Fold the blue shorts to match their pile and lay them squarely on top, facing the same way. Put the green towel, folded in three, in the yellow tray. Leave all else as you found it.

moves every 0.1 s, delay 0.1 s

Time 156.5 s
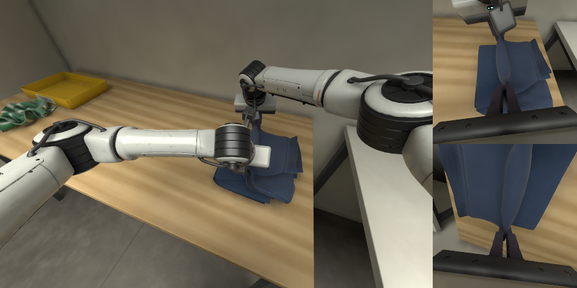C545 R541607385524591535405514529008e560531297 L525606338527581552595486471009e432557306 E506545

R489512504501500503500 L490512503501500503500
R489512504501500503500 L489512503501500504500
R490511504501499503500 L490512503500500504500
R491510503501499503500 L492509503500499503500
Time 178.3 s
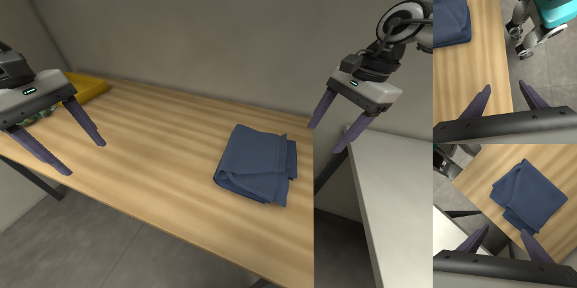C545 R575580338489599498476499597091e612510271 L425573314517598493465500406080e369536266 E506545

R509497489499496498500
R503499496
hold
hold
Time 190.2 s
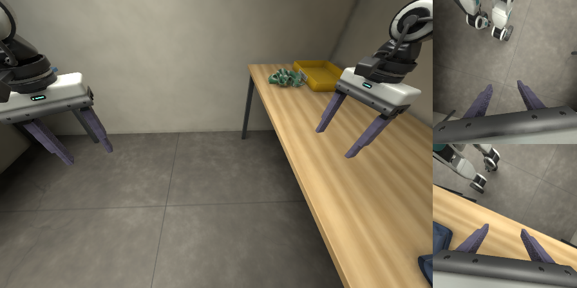C545 R579579333493600496469501595091e616510264 L426574318500600500411500454070e374532273 E506545

B500500534
R501500499 L501500500 B500500523
B500500511
R502500499 L501500501 B502500503
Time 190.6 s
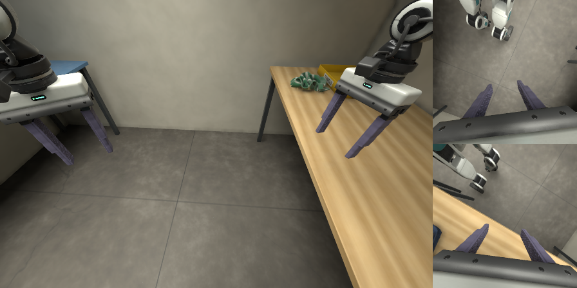C545 R579579332493600496469501595091e615510266 L426574318500600500411500454070e373532271 E506545

L501500501 B505500500
B510500500
B515500500
B520500500
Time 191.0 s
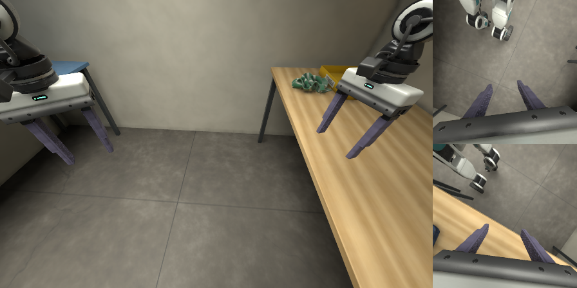C545 R579579332493600497469501595091e616510266 L426574318500600500411500454070e373532271 E506545

R500501501 B525500500
B530500500
B534500500
B538500500
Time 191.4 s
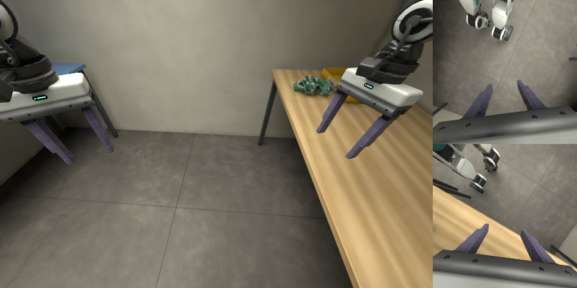C545 R579579332493600497469501595091e615510264 L426574318500600500411500454070e372532269 E506545

B542500500
B546500500
B550500500
B554500500
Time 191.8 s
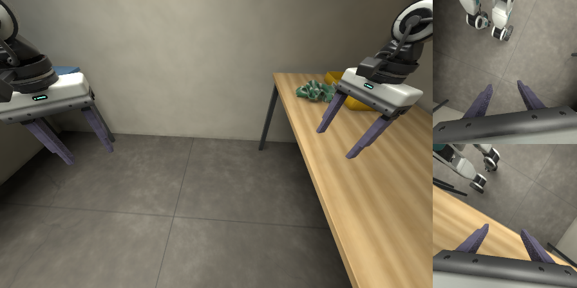C545 R579579332493600497469501595091e615510264 L426574318500600500411500454070e372532269 E506545

B557500500
B560500500
B563500500
B565500500
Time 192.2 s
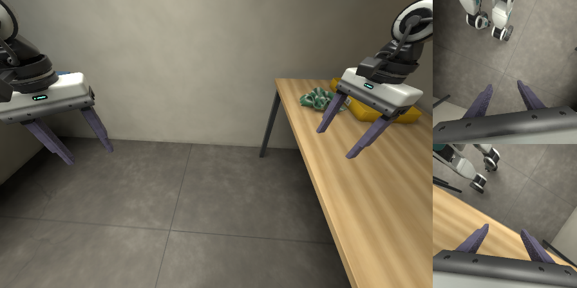C545 R579579332493600497469501595091e615510263 L426574318500600500411500454070e372532268 E506545

B567500500
B569500500
B571500500
B572500500
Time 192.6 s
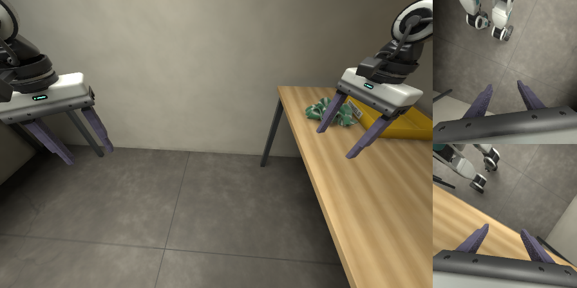C545 R579579332493600497469501595091e615510262 L426574318500600500411500454070e372532267 E506545

B573500500
B573500500
B573500500
B573500500
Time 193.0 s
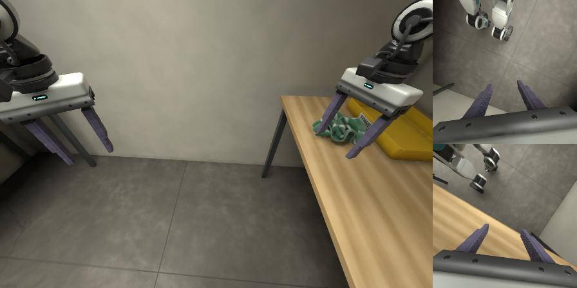C545 R579579332493600497469501595091e615510266 L426574318500600500411500454070e373532271 E506545

B573500500
B572500500
B571500500
B569500500
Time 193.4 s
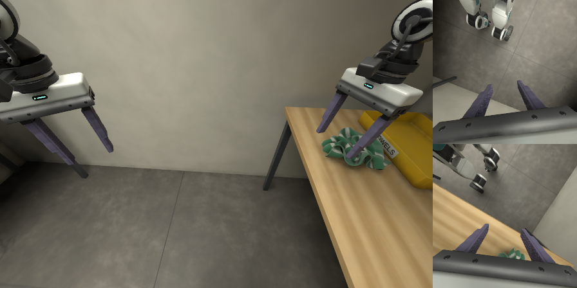C545 R579579332493600497469501595091e615510266 L426574318500600499411500454070e373532271 E506545

B567500500
B565500500
B563500500
B560500500
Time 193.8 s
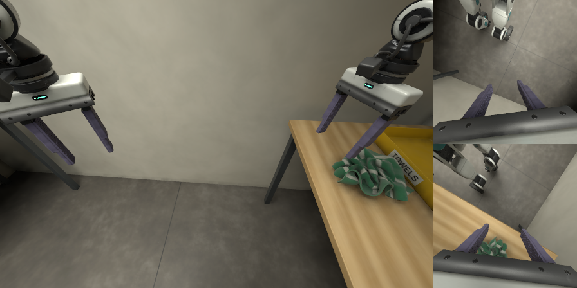C545 R579579332493600497469501595091e615510263 L426574318500600499411500454070e372532268 E506545

B557500500
B554500500
B551500500
B547500500
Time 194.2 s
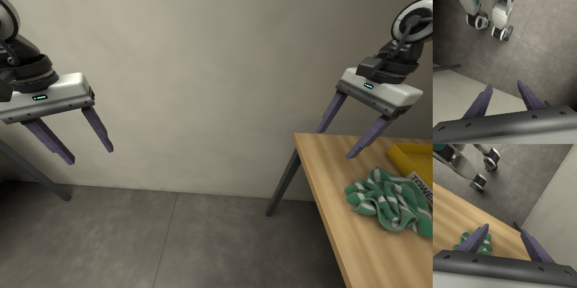C545 R579579332493600497469501595091e615510263 L426574318500600499411500454070e372532268 E506545

B542500500
B538500500
B534500500
B530500500
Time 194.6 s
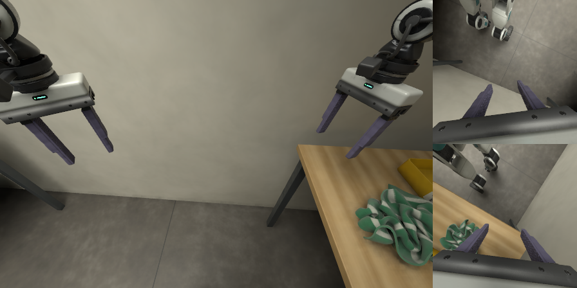C545 R579579332493600497469501595091e615510264 L426574318500600499411500454070e372532269 E506545

B525500500
B520500500
B515500500
B510500500
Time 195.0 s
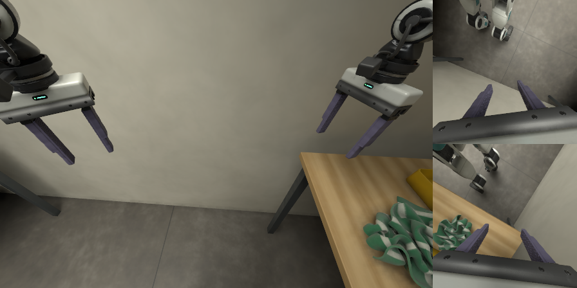C545 R579579332493600496469501595091e615510265 L426575318500600499411500454070e373532270 E506545

B505500500
B502500498
B500500493
B500500487
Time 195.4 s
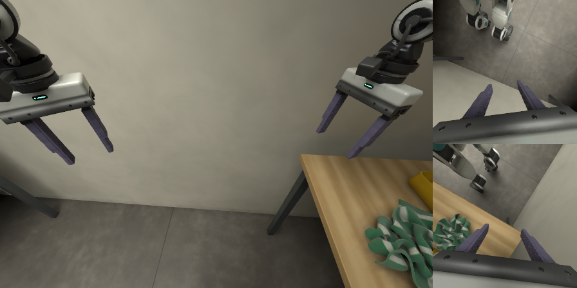C545 R579579332493600497469501595091e615510266 L426574318500600499411500454070e373532271 E506545

B500500479
R501500500 B500500471
L501500500 B500500464
B500500458
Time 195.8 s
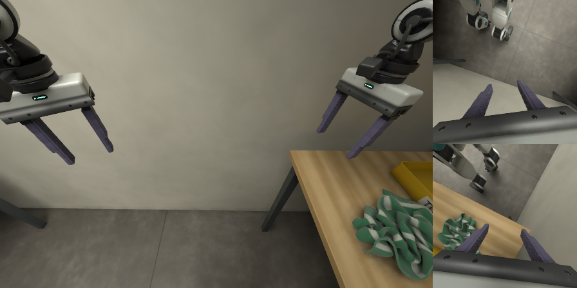C545 R580579332493600497469501595091e615510268 L426575318500600499411500454070e372532269 E506545

B500500452
B500500447
R501500499 L501500501 B500500441
B500500436
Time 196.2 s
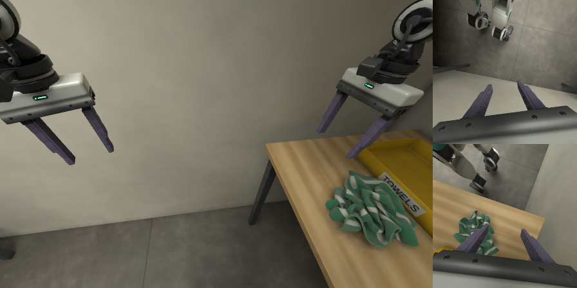C545 R580579332493600497469501595091e614510269 L426575318500600499411500454070e371532269 E506545

B500500432
B500500428
B500500425
B500500422
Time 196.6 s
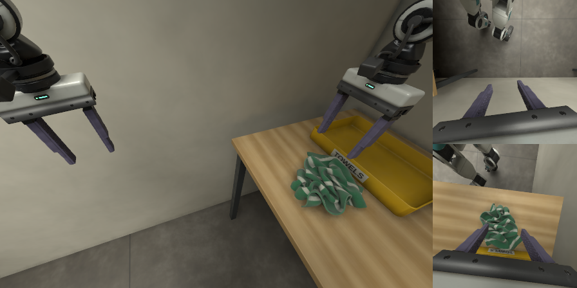C545 R580579332493600497469501595091e614510269 L426575318500600499411500454070e371532268 E506545

B500500420
B500500418
B500500418
B500500418
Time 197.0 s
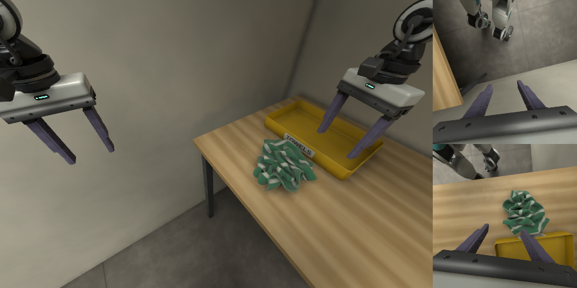C545 R580579332493600497469501595091e614510270 L426575318500600499411500454070e371532268 E506545

B500500419
B500500420
B500500422
B500500424
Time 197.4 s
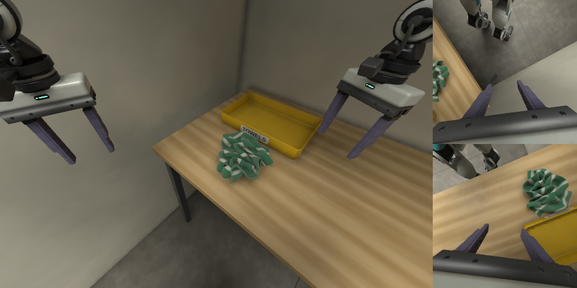C545 R580579332493600497469501595091e614510269 L426575318500600499411500454070e371532268 E506545

B500500428
B500500432
B500500436
B500500440
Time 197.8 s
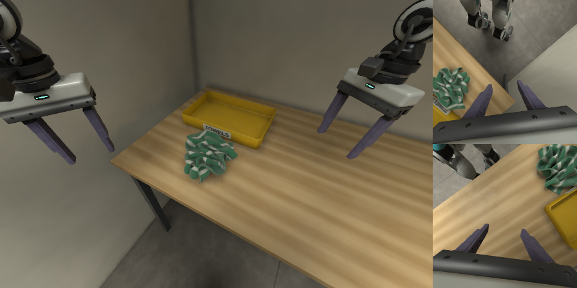C545 R580579332493600497469501595091e615510269 L426575318500600499411500454070e371532269 E506545

B500500446
B500500452
R499500500 B500500458
L499500499 B500500464
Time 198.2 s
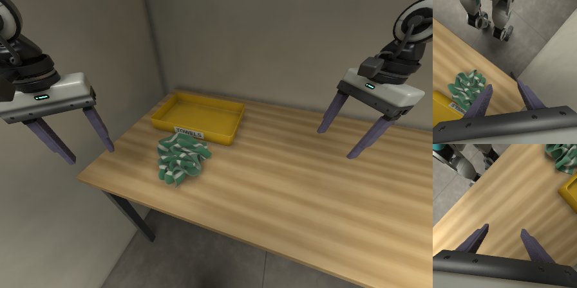C545 R580579332493600497469501595091e615510268 L426575318500600499411500454070e372532270 E506545

B500500471
B500500478
R499500501 B500500486
L499500500 B500500493
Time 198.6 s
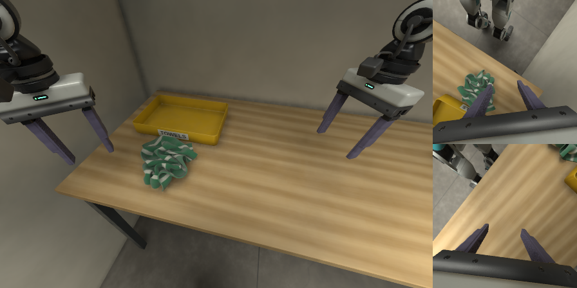C545 R580579332493600497469501595091e615510267 L426574318500600499411500454070e372532271 E506545

hold
hold
hold
hold
B501500502
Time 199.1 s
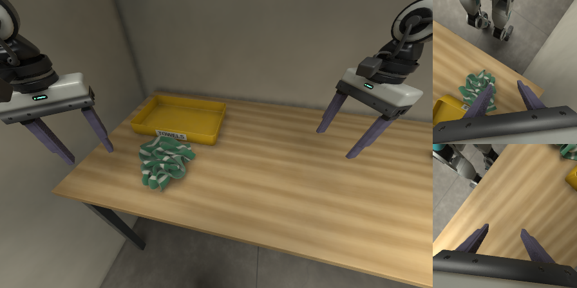C545 R579579332493600497469501595091e616510266 L426574318500600500411500454070e373532271 E506545

B504500511
B511500528
R499500501 L499501500 B518501545
R498501502 L498501501 B522501556
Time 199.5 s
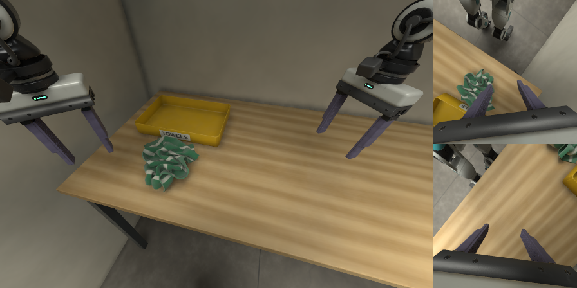C544 R579579333493600497469501595091e615510267 L426574318500600500411500454070e372532272 E506545

B524501561
B523501559
R500500500 B520501551
B514501537
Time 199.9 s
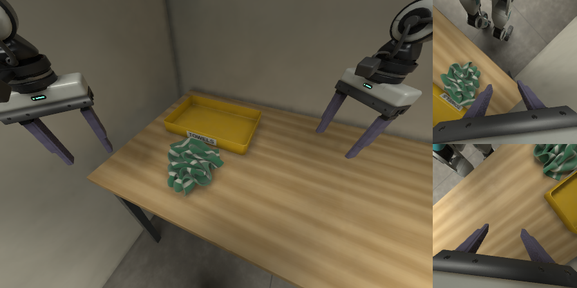C545 R579579332493600496469501595091e615510266 L426574318500600500411500454070e372532271 E506545

R501499499 B507501519
L501499499
R502499498 L502499499
hold
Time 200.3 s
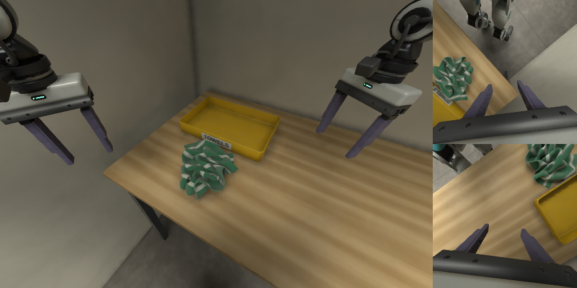C545 R579579332493600496469501595091e615510267 L426575318500600500411500454070e373532271 E506545

hold
hold
hold
R500500500500500500497 L501500501
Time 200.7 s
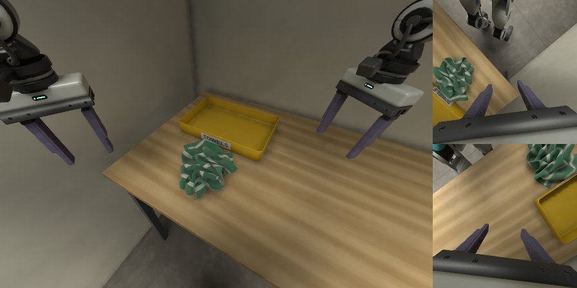C545 R579579332493600497469501595091e616510266 L426574318500600500411500454070e373532271 E506545

R497500501500498499500 L504500506500496500500
R493501502501496499495 L507501513499492499497
R489502504501494498500 L511502520499488498500
R486503505502492498496 L515502525499485498500
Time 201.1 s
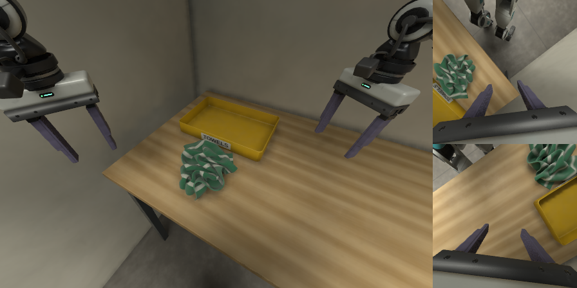C545 R578579333494600497466501594087e615510267 L428575321501600499414500448070e374532274 E506545

R484503506502491498500 L517503527499484498500
R483504506502491498497 L517505527499483498500
R481504507502491497500 L516506526499483498500
R480504507502492497500 L516506526499483498500
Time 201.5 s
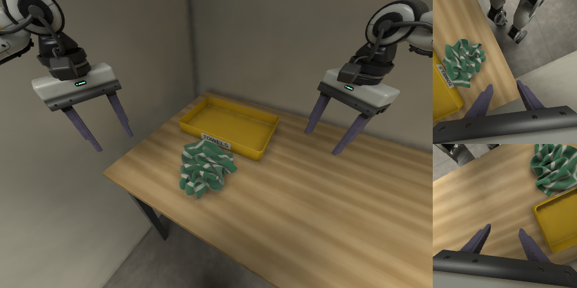C545 R571581335498600499454500589080e611509271 L435576332504600497430501429067e381532283 E506545

R479505507502492498500 L516506526499483498500
R480506508501491498495 L516507525500483498497
R479506509501491498500 L515508525500484498500
R478506509502491498497 L514509524499484498495
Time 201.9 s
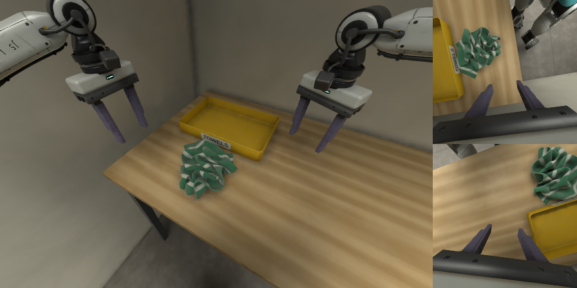C545 R562583338502600502443500582075e605509277 L442579343508600496451501413067e389532291 E506545

R477506509503491497500e482497511 L515509524499483498500
R477506510502492497497e480497511 L515509523500483498497
R476506510502491498500 L514509523500483497500
R475508510502490498497 L515509522500484496500
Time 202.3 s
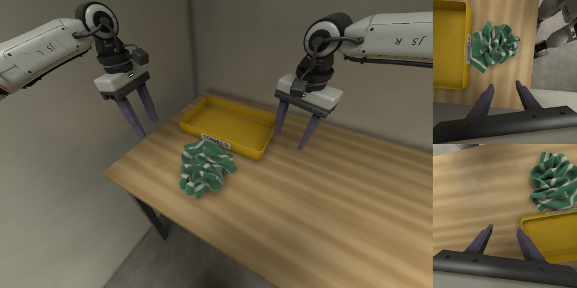C545 R552586343506600505432500574069e596509282 L449583354512599497474500403061e397534297 E506545

R474508511503489498500 L517511521501484495500
R473508512503489499497 L519512520502484495500
R471510513503489499500 L520514518502484495500
R470511514503489498497 L522515517501484494496
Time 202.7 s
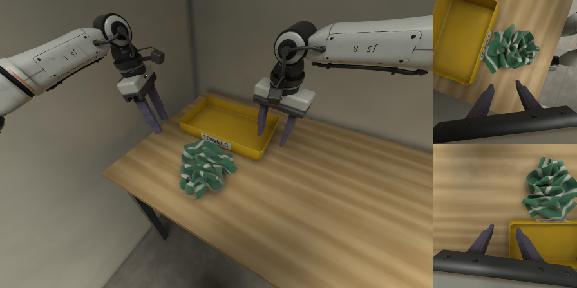C545 R542589347507599509423500563063e587511287 L455587362518598500496500400061e403536300 E506545

R469511514503489498500 L523517515501484494500
R468512514503489499497 L523518514502484495495
R467512515503489499500 L525519513502484495500
R467512515503489499500 L524518513501484494500
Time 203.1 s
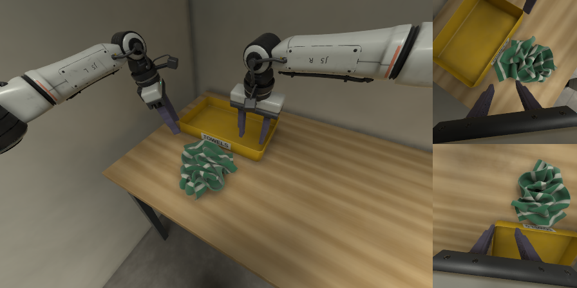C545 R527594354508599514412500547057e575515293 L466595370526596508524501403056e408540302 E506545

R473511512503491499500 L519515510501487495500
R481507509503494499500 L513511507501491497500
R490503505502497500500 L507506503
L502502501500499499500
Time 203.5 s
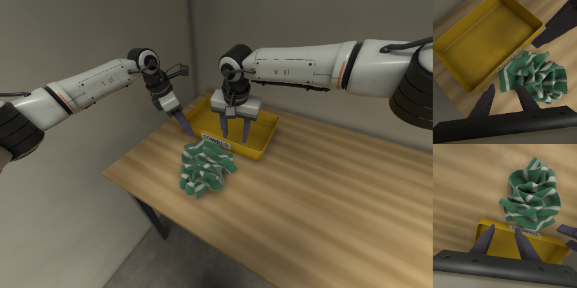C545 R515599359508598519406500535057e564520295 L474602374530594514543500410056e411545303 E506545

R500500500 L500500500
R500500500500500500500
R500500500
L500501500
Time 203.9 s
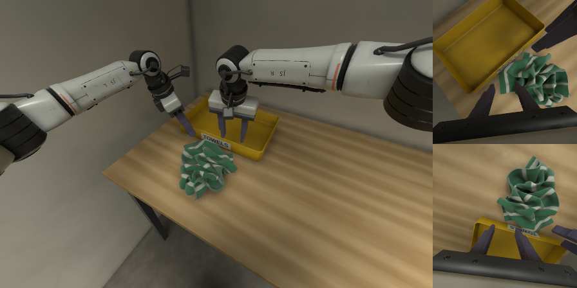C545 R514599359507598520406500534057e563520295 L475602375531594515544499410056e411545303 E506545

L499505500
L498511500500500500497
L497517500500501500500
L497521500499501499500
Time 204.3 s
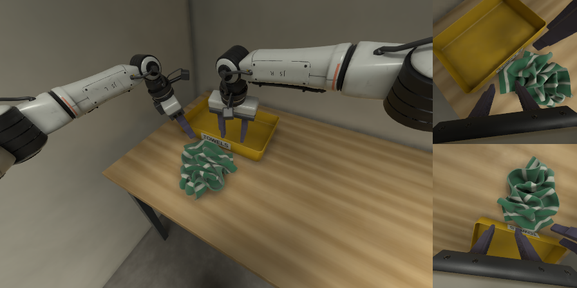C545 R514599359507598520406500534057e563520295 L474606375531594514544499410056e411546303 E506545

L497524500499501499500
L497524499499501500496
L497524499499501500500
L497523500499501499500
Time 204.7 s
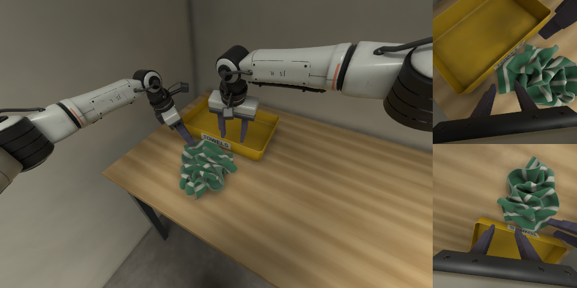C545 R514599359507598520406500534057e563520295 L473616374532594512542497409051e412551303 E506545

L497519500499501499500
L498513500
hold
L500502500
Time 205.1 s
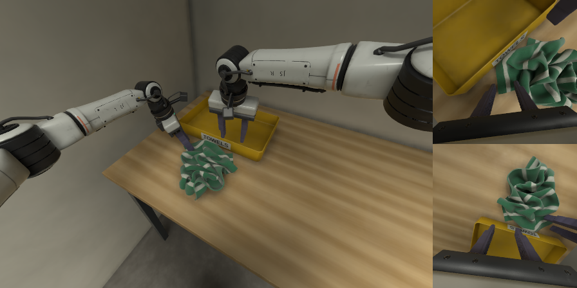C545 R514599359507598520406500534057e563520295 L472623374533594510541496409051e413554302 E506545

hold
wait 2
L501502500
L501503500
L500504500
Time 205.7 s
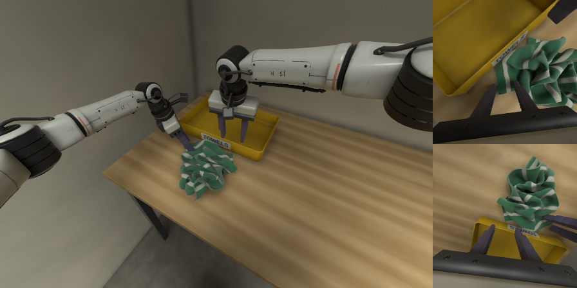C545 R514599359507598520406500534057e563520295 L472624374533594511541496409051e413555302 E506545

L500503500
L500503500
L500504500
L500504500500500500497
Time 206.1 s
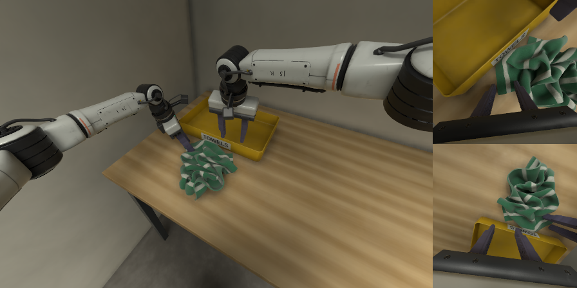C545 R514599359507598520406500534057e563520295 L472626374533594511541496409051e413555302 E506545

L500503500
L500503500
L500504500500500500509
L500505500
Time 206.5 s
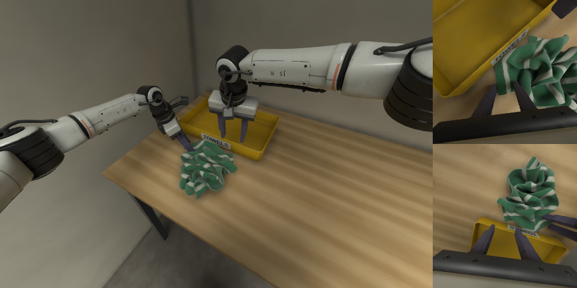C545 R514599359507598520406500534057e563520295 L472627374533594511541496409048e414556302 E506545

L500500500
hold
hold
hold
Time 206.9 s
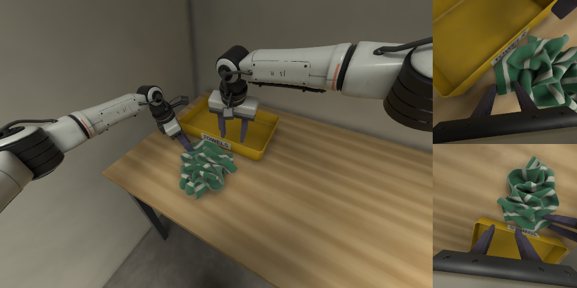C545 R514599359507598520406500534057e563520295 L472627374533594511541496409050e414556302 E506545

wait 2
L500501500
L500502500
L501503500
hold
L501503499499500500490
L502503498499500500490
L502503496499500500490
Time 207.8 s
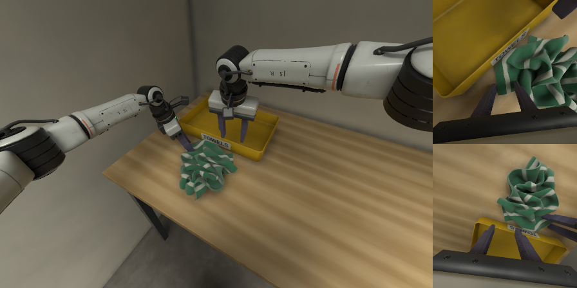C545 R514599359507598520406500534057e563520296 L472627374533594510541495409050e414556302 E506545

L502503495
L502503495499501500490
L502504496499500500490
L502504496499500500490
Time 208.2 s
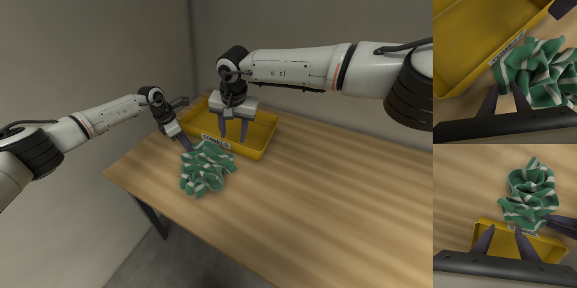C545 R514599359507598520406500534057e563520296 L474627373534594509540494409030e413556302 E506545

L502504497499500500493
L502504496499500500490
L502504496
L501504496499500500492
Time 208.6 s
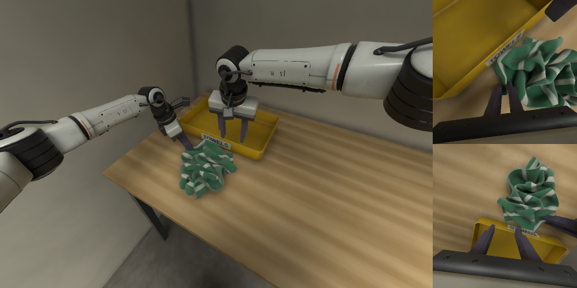C545 R514599359507598520406500534057e563520296 L474627371534594508541493409016e413556302 E506545

L502504495499500500492
L502505496500500500494
L501504497500500500494
L500504498499500500494
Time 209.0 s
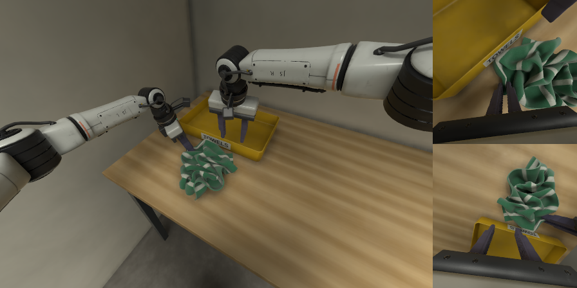C545 R514599359507598520406500534057e563520296 L475627370534594508541493409011e412556302 E506545

L500504499499500500494
L500504499500501501495
hold
hold
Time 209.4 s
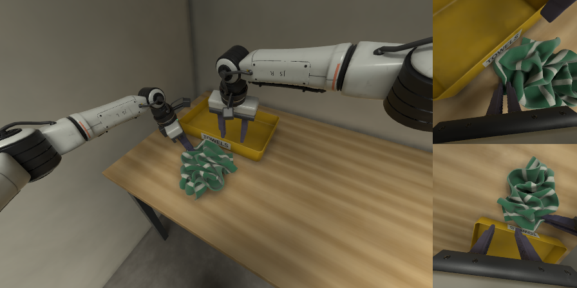C545 R514599359507598520406500534057e563520296 L475627370534594508540493409010e412556302 E506545

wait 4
L497499499
L495493500501501501500
L492486502503503501500
L490481502504504501500
